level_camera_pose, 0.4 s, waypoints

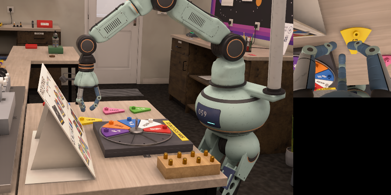R -223 423 1398, 0 100 0, 36 0 93, 27, tips 0 -22 146, 19 11 146, -18 11 146. Base. Camera 500, 1 26 97, 100 -5 0
R444606600500600500536500593027t500500500i500500500m500500500 B500500500

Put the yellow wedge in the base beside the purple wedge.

R438610609500600500537500593028i501500500
